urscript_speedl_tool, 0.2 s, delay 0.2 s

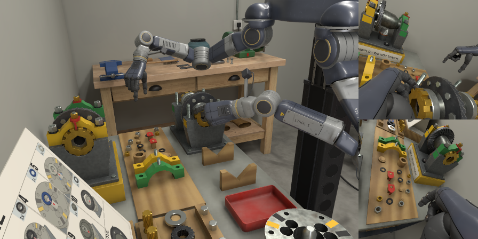R -181 356 1130, 0 100 0, -32 0 -95, 53, tips 15 1 125, 15 93 126, 6 43 74, -10 40 66, -21 39 60. L 78 364 929, -28 42 86, 95 1 31, 39, tips 16 -11 124, 16 -84 126, 6 -45 63, -10 -43 56, -22 -42 51. Base. Camera 505, -2 39 92, 100 5 0

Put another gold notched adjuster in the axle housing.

speedl(in_tool([0.000, 0.000, 0.000, 0.00, 0.00, 0.00]), a=5) # right
rq_move(114) # right
set_thumb([0.000, 0.000, 0.000]) # right
set_index([0.000, 0.000, 0.000]) # right
set_middle([0.000, 0.000, 0.000]) # right
set_ring([0.000, 0.000, 0.000]) # right
set_little([0.000, 0.000, 0.000]) # right
speedl(in_tool([-0.003, -0.001, 0.001, 0.00, 0.00, 0.00]), a=5) # left
rq_move(155) # left
set_thumb([-0.016, 0.133, 0.023]) # left
set_index([-0.012, -0.135, 0.023]) # left
set_middle([0.000, 0.000, 0.000]) # left
set_ring([0.000, 0.000, 0.000]) # left
set_little([0.000, 0.000, 0.000]) # left
set_base([0.000, 0.000, 0.00])
